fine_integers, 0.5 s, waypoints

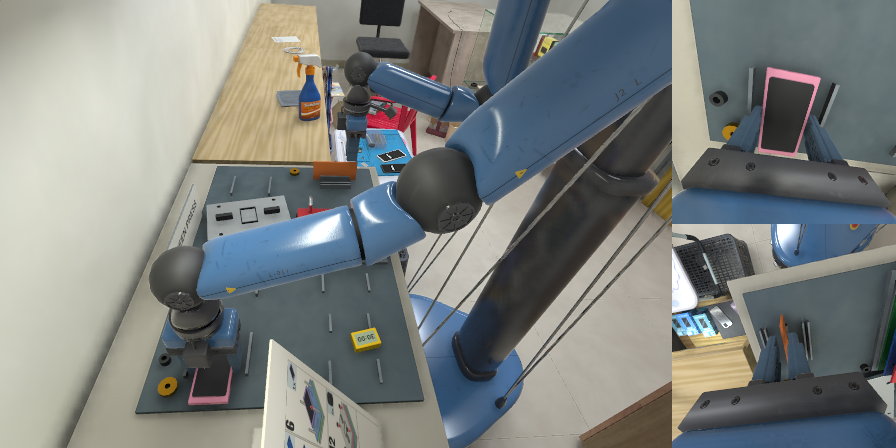R 347 -270 93, 0 0 -100, 0 100 0, 15. L 617 279 26, 0 0 -100, -100 0 0, 59. Base. Camera 470 555 593, -9 -73 -68, -100 6 6
34714,-27001,9295,60,-31391,-54,1541,61743,27901,2649,-22222,22177,-49,5889,0,0,0

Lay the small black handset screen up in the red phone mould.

34683,-27010,9302,59,-31395,-57,1541,57558,22282,7807,-18885,25114,-53,5302,-6,16,1
